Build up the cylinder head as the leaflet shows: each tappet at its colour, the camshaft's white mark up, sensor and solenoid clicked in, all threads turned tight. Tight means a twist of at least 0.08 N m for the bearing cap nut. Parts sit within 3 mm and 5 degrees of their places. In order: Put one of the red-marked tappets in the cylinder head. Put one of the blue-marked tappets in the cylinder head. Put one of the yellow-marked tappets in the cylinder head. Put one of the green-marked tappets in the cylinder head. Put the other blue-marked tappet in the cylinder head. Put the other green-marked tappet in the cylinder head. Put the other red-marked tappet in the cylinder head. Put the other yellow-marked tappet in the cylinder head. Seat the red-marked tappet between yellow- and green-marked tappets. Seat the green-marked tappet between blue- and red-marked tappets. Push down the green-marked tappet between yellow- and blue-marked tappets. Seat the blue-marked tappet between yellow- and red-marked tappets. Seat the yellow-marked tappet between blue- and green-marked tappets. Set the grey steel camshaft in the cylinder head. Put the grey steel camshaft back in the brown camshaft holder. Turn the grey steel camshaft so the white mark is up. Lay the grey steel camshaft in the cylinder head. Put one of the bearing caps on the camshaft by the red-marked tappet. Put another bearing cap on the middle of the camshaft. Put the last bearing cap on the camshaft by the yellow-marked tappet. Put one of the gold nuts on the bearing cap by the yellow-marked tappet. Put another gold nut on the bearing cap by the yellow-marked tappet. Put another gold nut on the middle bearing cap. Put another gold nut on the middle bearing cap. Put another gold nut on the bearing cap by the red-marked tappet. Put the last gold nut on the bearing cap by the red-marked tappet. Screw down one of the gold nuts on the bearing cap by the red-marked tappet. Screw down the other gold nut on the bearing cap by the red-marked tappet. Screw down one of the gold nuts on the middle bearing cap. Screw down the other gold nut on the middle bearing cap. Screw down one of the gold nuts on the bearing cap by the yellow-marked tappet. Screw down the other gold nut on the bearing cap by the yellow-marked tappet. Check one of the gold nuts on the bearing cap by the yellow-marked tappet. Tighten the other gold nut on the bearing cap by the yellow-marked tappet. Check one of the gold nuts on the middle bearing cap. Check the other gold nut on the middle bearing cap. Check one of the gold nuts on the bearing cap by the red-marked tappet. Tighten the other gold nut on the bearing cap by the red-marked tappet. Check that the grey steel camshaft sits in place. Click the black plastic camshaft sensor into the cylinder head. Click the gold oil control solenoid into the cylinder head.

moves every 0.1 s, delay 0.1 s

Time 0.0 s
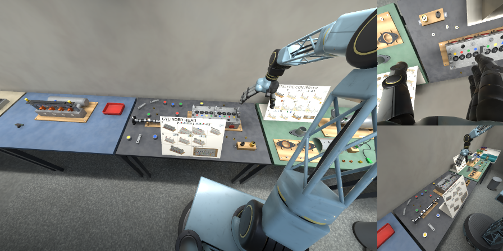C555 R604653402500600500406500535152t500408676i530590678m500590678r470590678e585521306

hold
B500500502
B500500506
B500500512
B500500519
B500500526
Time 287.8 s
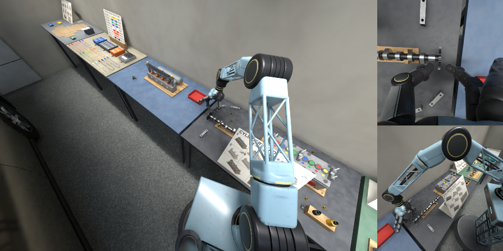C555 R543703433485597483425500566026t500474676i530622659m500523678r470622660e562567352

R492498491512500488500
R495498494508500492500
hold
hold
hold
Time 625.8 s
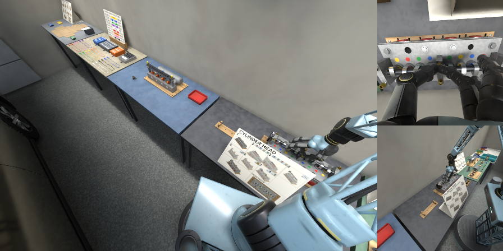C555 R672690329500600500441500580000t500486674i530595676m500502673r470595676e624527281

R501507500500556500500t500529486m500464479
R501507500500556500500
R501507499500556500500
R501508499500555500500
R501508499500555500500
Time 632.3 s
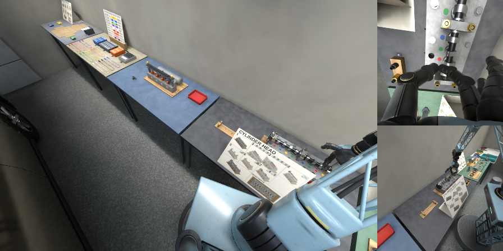C555 R690686312500600500553500585000t500485676i530610668m500505677r470610668e621527285

R508501493500451500500
R508500493500451500500
R508500493500451500500
R508500493500451500500
R508501492500451500500
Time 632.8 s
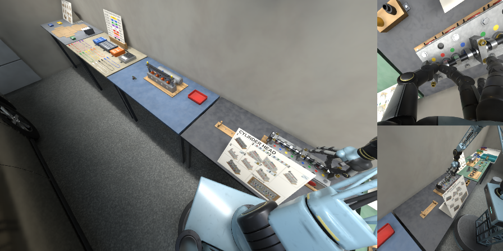C555 R694686308500600500463500593000t500485676i530610668m500505677r470610668e629527272

R508501492500452500500
R508500492500452500500
R509500492500453500500
R510500491500453500500
R510501491500453500500
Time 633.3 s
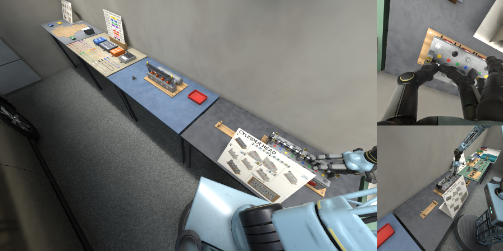C555 R699686304500600500404500526000t500485676i530610668m500505677r470610668e637530258

R510501490500455500500
R511502490500458500500
R510502492500468500500
R505501496500484500500
hold
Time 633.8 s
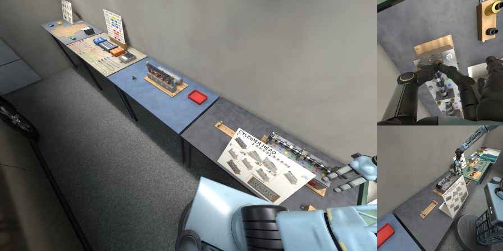C555 R704686299500600500414500450000t500485676i530610668m500505677r470610668e643535245

hold
hold
R500505499m500499500
R500510500e507507497
R500511500e508509494
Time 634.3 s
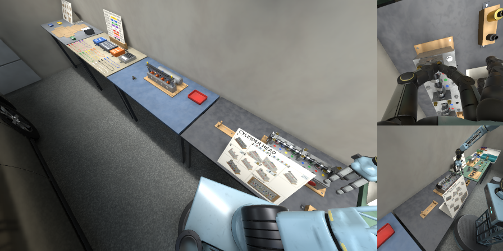C555 R705687299500600500415500447000t500485676i530610668m500505677r470610668e644536244

R501511500e508508495
R501511500m500500501
Rt500505498i500503498m500497500r500503498
Ri500505497m500496500r500505497
Ri500505497r500505496
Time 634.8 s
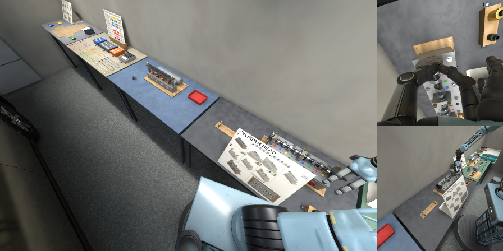C555 R705688299500600500415500447000t500485675i530610667m500505674r470610668e646537242

R501510500500504500500t500505499i500504497r500504497
R501510501500521500500
R501510501500540500500m500495501
R501510501500549500500t500506499i500501499
R502510501500550500500t500506498
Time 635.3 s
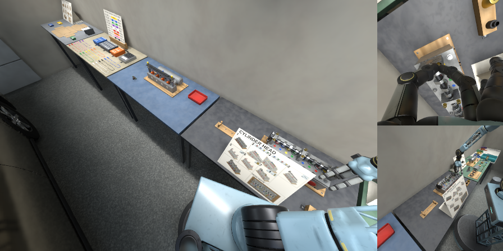C555 R705688299500600500403500475000t500486676i530616664m500505674r470617664e645536246

R502510501500551500500
R502510500500552500500
R502510500500553500500
R503510500500553500500
R503510499500553500500
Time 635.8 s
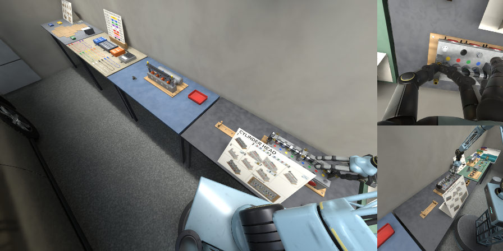C555 R705688300500600501424500565000t500486676i530617663m500505675r470617663e640533258

R503510499499553500500
R502510498499553500500
R502510498500553500500t500506498m500494500
R502510498500552500500t500507497i500499501m500493499r500499501
R501510498500552500500t500508497m500492499
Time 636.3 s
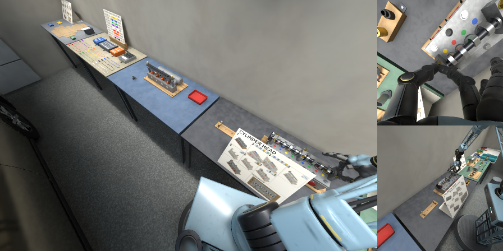C555 R705688300500600501513499599000t500486676i530617663m500504675r470617663e635532271

R501510498499553501500i500498502r500498501
R500510497499553501500t500509497m500492499r500498501
R500510497499553500500t500510496i500498502m500490497r500498501
R500510497500553500500t500511496m500489497r500499501
R499510498500553500500i500498501m500488496r500499501
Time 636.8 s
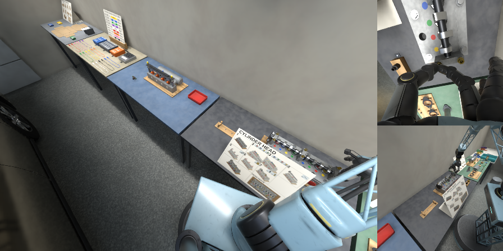C555 R706689300500600500590500544000t500485676i530615665m500503675r470614665e630533284

R499510498499552501500t500512495i500498501r500498501
R498509498499551501500t500513495i500498501m500487496r500498502
R498509498500551501500t500514495i500498501m500486495r500498501
R498510499500551500500t500515494i500498501m500484494r500498501e493514529
R498510499499550501500i500498501m500484493r500498501
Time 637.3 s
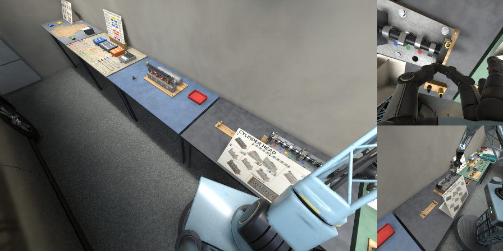C555 R706689299500600501587500451000t500485676i530612667m500503674r470612667e625536296

R497509500499550501500t500516493i500498501m500483493r500498501
R498510500500549501500t500517493i500498501m500482492
R498510500500548500500t500518492i500498501m500481491r500498502
R498509501499548500500i500498502m500480491r500498501
R498509502499549501500t500519491m500479490r500498502
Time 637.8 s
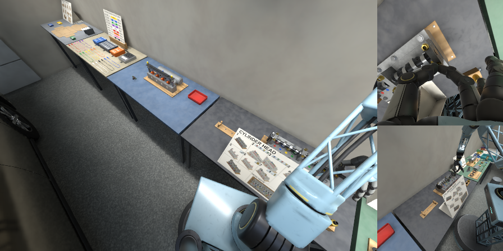C555 R706689299500600501512501401000t500485676i530608669m500502674r470609669e621541310

R499509502500548501500t500520491i500498502m500478489r500498501
R499510502500547501500i500498501m500477489r500498501
R499510501500546500500t500521490i500498501m500476488r500497501
R499509502500545500500i500498501m500475487r500498501
R500509502500545501500t500522489i500498501m500474486r500498501e495523524
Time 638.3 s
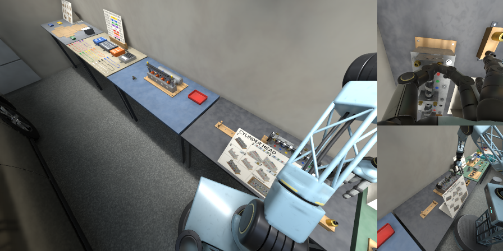C555 R705689299500600501431501428000t500486676i530605671m500502674r470605671e616548321

R500509502500535501500t500523489i500497501m500473486r500498501
R500509502499517500500i500497501m500472485r500498501
R500509501t500524488i500498501m500471484r500498501
Rm500470483r500498501
Rt500525487i500498501r500498502
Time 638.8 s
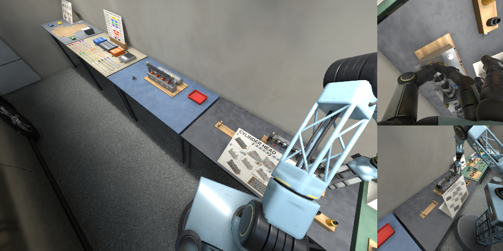C555 R705689299501600500405501469000t500486676i530602672m500502674r470603672e613554328

R500505501t500526487i500498501m500469482r500497502
R500498501t500527486i500498502m500468481
R500494501500489501500i500498501m500467480r500497501
R500495500500471500500t500528485i500497501m500465478
R501498499500459500500i500497501m500464477r500498501
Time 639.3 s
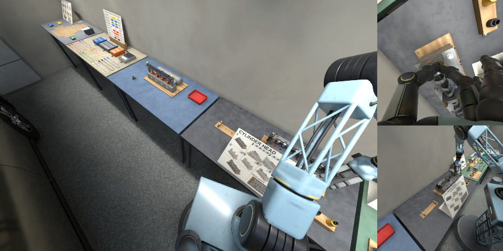C555 R704688299500600500407500463000t500486676i530600674m500503675r470599674e612553326

R501500499500455500500t500529484i500498501m500464476r500498501
R500500500500454500500i500498501m500463475r500498501
R500500500500453500500i500498501r500498501
R500500500500453500500
R501500499500453500500m500464475
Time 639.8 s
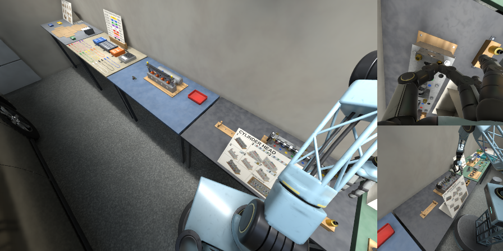C555 R705687299500600500466500406000t500486676i530596675m500502675r470596676e617544316

R500499500500453500500t500523488i500491504m500471482r500492503
R500500500500453500500t500517491m500479488r500491504e507490480
R500500500500452500500t500511494i500491503m500487493r500491503
R500500500500451500500t500505497i500491503m500496498r500491503
R501500500500451500500t500500499i500496501m500504502r500496501
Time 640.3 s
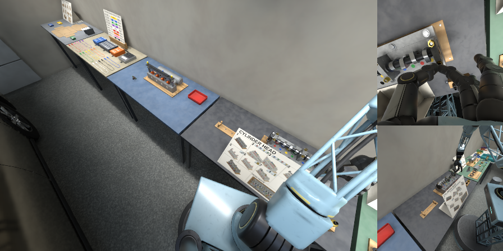C555 R705687299500600500553500415000t500485676i530587679m500503675r470587679e621538304

R500500500500450500500i500510496r500510496
R500500501500450500500i500518493m500503501r500518493
R500500500500451500500t500501499i500520492m500501500r500519492
R500500500500451500500t500512494i500515492m500483491r500515493
R500500500500450500500t500522488i500506496m500469480r500507496
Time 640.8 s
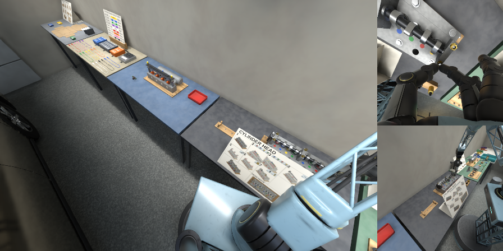C555 R705687299500600500600500493000t500485675i530600674m500507677r470599674e626533292

R499500500500449501500t500524486i500497501m500466476r500497501
R499500500500448501500t500518490i500492504m500474483r500492505
R500500500500448500500t500511494i500491504m500482489r500491504
R500500500500448500500t500505497i500491504m500491495r500491504
R500500500500448500500t500499499i500491504m500499499r500491504
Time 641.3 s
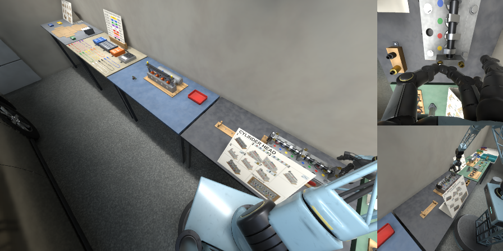C555 R705687299500600500562500579000t500487673i530599674m500504675r470599675e631531279

R500501500500449500500t500496501m500505502r500492503
R499501500500449500500t500496501i500503499r500503499
R499500500500448500500i500511495r500511495
R499500500500448500500t500510496i500515493m500485493r500516492
R499500499500449500500t500522490i500510495m500469481r500510495
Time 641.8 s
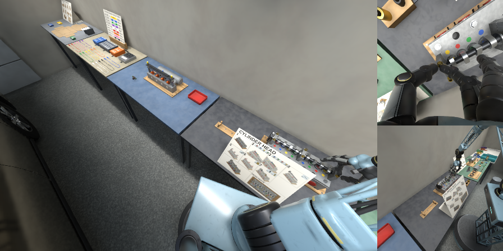C555 R705687300500600500468500595003t500483674i530596675m500509677r470596676e636531266

R500500499500449500500t500526486i500501500m500464475r500501499
R500500499500448501500t500520489i500491504m500471481r500492504
R500501499500449501500t500514493i500491504m500479487
R500501499500450500500t500507496i500491504m500487493r500491504e508505480
R499501500500450500500t500501499i500491504m500496498r500491504
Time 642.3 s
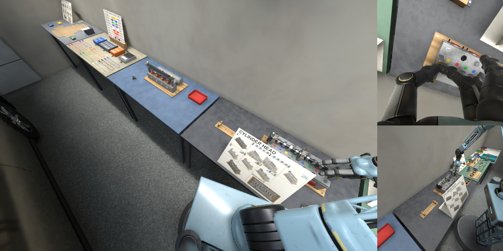C555 R705688299500600500403500526000t500487672i530598674m500504674r470599675e641533253

R499500501500450500500t500496501i500491504m500504502r500491504
R500500499500454500500t500496502i500499501m500506503r500499500
R500501499500472500500i500510496r500509496
R500502500t500509496i500516493m500486493r500515493e506505489
R500504501501499500500t500521490i500512494m500468481e506506490
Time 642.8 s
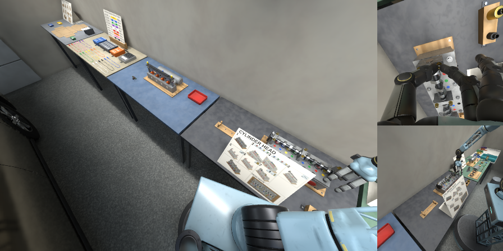C555 R705688299500600499415500447003t500483674i530593677m500509677r470593677e645536243

R500506500t500526486i500502499m500463474r500503499e506507493
R499507500t500519491i500493504m500473483r500491504e505506497
R500509500t500513494i500491504m500481489r500491504
R500509500t500507497i500491504m500489495r500491504
Rt500501499i500491504m500498500r500491504
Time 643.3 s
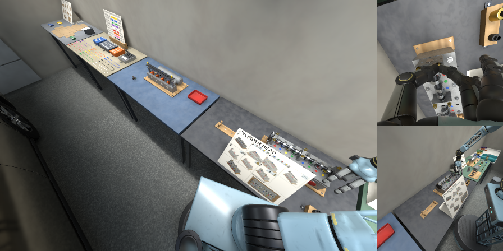C555 R705689299501600500416501446000t500487672i530598675m500504673r470596676e647538240

Rt500495502i500492503m500506505r500491503
Ri500502499m500506505r500503499
Ri500511495r500513494
Ri500516492r500516492
Ri500513493m500507505r500513493
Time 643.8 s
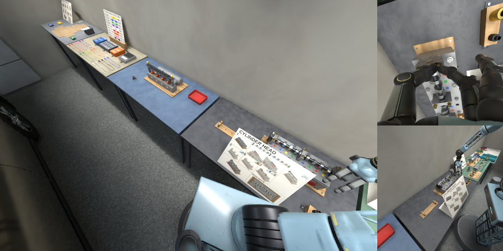C555 R705689299501600500416501446000t500482674i530594677m500503672r470594677e647538240

Rt500511495i500510494m500491497r500510495
R500508500499504501500t500521488i500504498m500477486r500504498
R501507501500522501500t500523487i500493504m500474483r500492504
R501506501500540500500t500520490m500478488r500492504
R500506501500549500500t500521491m500476488r500493504
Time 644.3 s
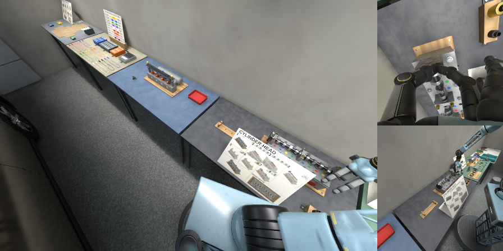C555 R705690299500600500409500458000t500485672i530606671m500502671r470605671e647538242

R500505501500551500500t500519493m500478491
R500505501500551500500t500517495i500501500m500482494r500501500
R500506501500552500500t500514496i500503498m500486496r500504498
R500507501500553501500i500505497m500486496r500505497
R501507501500553501500t500516494i500505497m500485495r500505497
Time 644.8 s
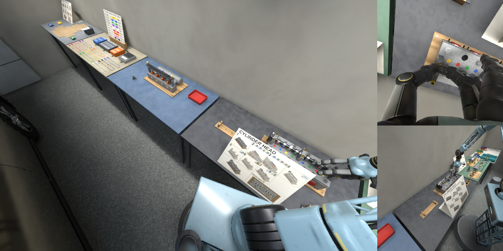C555 R705689299501600500412501548000t500484674i530601674m500501672r470601674e642534255

R501507501500553500500t500517494m500483494
R501508501500553500500t500518493m500482493
R501508500501553500500t500519493m500481492
R502508500500553500500t500520492m500480491
R502508499500553500500t500521491i500499500m500479490r500499500
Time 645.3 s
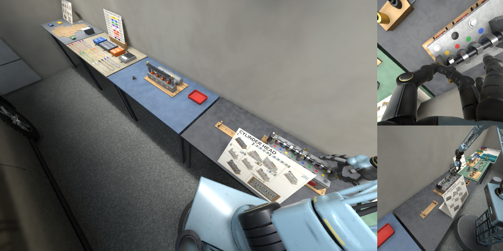C555 R705689300500600500492500600000t500484675i530606671m500501673r470606671e637532267

R502508499500554500500t500522490i500499501m500477489r500499501
R502508499500554500500t500522491i500499501r500499501
R502508499500553500500r500499501
R502508498500553499500t500522490i500499501
R501508498499553499500t500521491i500499500m500479490r500499500
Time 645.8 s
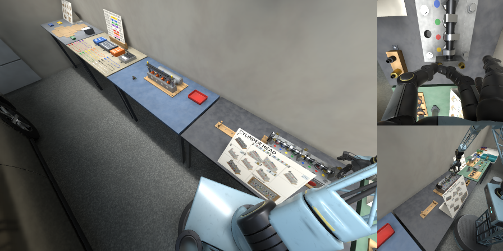C555 R705689300499600501579500561000t500485676i530605672m500501673r470605672e632533280

R501508498499553500500t500519492m500481492
R501508497500553500500i500501499r500501499
R500508497500552500500t500520491m500480491
R500508497499551500500m500481491
R499509497499551500500m500480490
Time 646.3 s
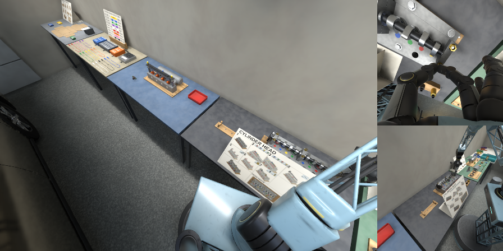C555 R706689300500600501595500468000t500484676i530604671m500501674r470604671e627535292

R499508497499551500500t500521491m500479490
R498508498499551501500t500518493m500484494r500501500
R498508498499550501500t500514494i500502499m500488496r500502499
R498508498499549501500t500511496i500504498m500494499r500504498
R498509499499548501500t500509497i500506496m500497501r500505497
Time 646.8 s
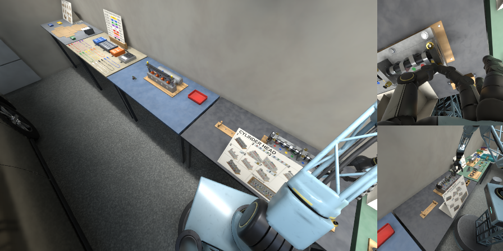C555 R706689299500600501530501405000t500484676i530605671m500501674r470606671e622539305

R498509499499548501500t500508498i500507496m500499502r500507496
R497508500499548501500i500506496r500506496
R497509500500548501500t500510497i500504497m500498501r500504497e492520527
R498509501500547501500t500511496m500497500
R498509501499546501500t500510496m500498501
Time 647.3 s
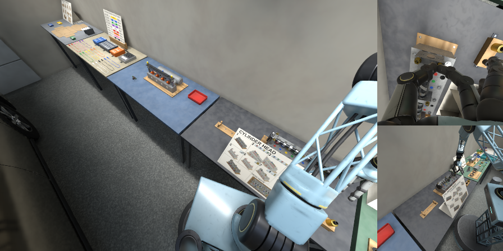C555 R705689299500600501444501417000t500483677i530614666m500500673r470614666e617546318

R498509501499546501500t500509497i500501499m500499502r500501499
R499508501500535501500i500501499m500499502r500501499
R499508501500516501500t500510496m500498501
Rt500511496m500496500
Ri500499501m500495500r500499501
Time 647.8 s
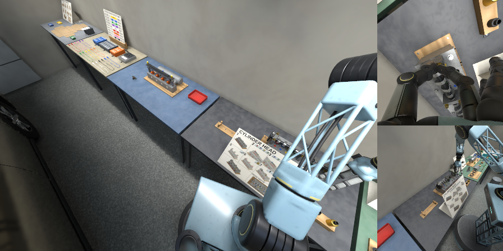C555 R705689299500600500405500469000t500483677i530615664m500500673r470615664e614553326

Rt500512495m500494499
R499504501i500498502r500498501
R499496501t500509497i500499501m500499502
R499493501500488500500i500501500r500501499
R499495500500470500500i500502499m500497499
R501498499500458500500t500509497i500501499m500494498
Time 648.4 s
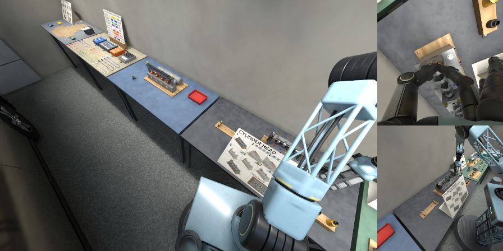C555 R704688299500600500408500462000t500484677i530615665m500503676r470614665e613551325

R502500500500456500500t500510496i500503497m500493497
R500500501500472500500i500503498m500492497r500500501
Rt500511495m500491496r500499501
Rt500512495i500504497m500490496r500497502
Ri500499500r500499501
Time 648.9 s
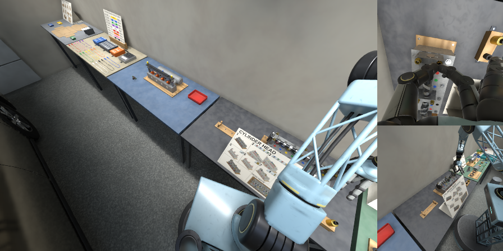C555 R705687299500600500443500418000t500484677i530617664m500503676r470616665e616545318

R500500500500498500500t500505498i500493505m500499500r500492505
R500500500500491500500t500504498i500494504m500501501r500494504
R500500500500485500500t500503498i500494504r500499501
R501500499500483500500r500499500
R500500500500482500500r500502499
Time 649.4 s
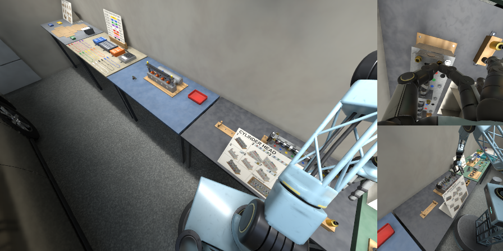C555 R705687299500600500453500412000t500485677i530611667m500505677r470610669e616544316

R500500500500482500500r500503498
R500500500500483500500i500500499r500502498
R500500500500483500500r500504497
R500500501500483500500i500501499r500505496
R500500500500483500500
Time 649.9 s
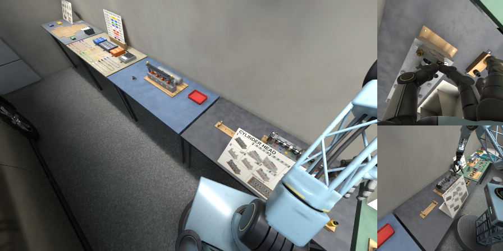C555 R705687299500600500485500401000t500485676i530609668m500505677r470610669e618542311

R501500499501479500500
R500500500501468500500
R500500500500457500500
R500500500500452500500
R501499500500451500500
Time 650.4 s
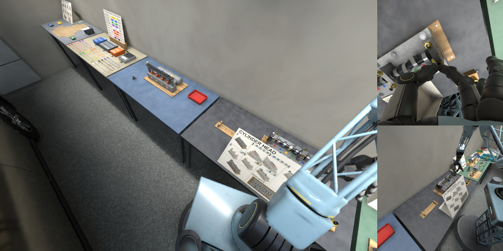C555 R705688299500600500538500407000t500485676i530610668m500505677r470612667e621538304

R500500500500451500500
R500500501500451500500
R500500500500450500500
R500500500500450500500
R500500500500451500500
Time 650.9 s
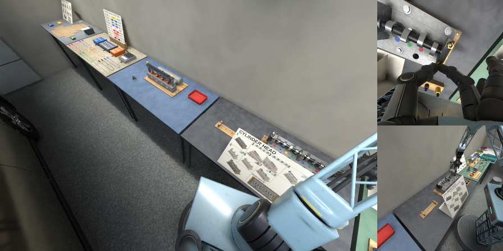C555 R705688299500600500597500476000t500485676i530610668m500505677r470612667e626534291

R500500500500450500500
R500500500500449500500
R500500500500448500500
R499500501500448500500
R499500500500449500500
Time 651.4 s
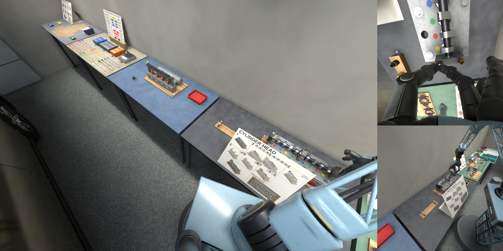C555 R705688300500600500575500567000t500485676i530610668m500505677r470612667e631532279

R499500500500449500500
R500500500500448500500
R500500500500448500500
R499500499500449501500
R499500499500449501500
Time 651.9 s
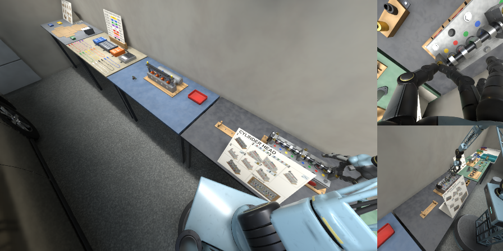C555 R705688300501600500485500599000t500485676i530610668m500505677r470612667e636531266

R500500500500448500500
R500501500500449500500
R499501499500450500500
R499501499500451500500
R500500499500451500500
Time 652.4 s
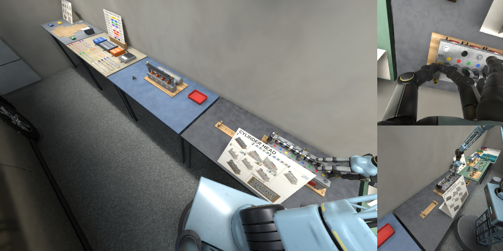C555 R705688300500600500410500543000t500485676i530610668m500505677r470612667e641533253

R500500500500451500500
R500501499500450500500
R500501499500454500500
R500501500500472500500
R499502500500490500500e505505491
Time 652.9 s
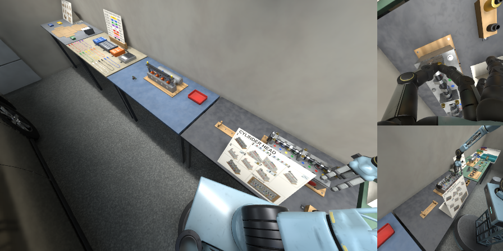C555 R705688299500600500411500454000t500485676i530610668m500505677r470612667e646537241

R499504500
R500507500e506507494
R500509501
R500511501m500501501
R501511501t500508497i500501500m500494498r500505496
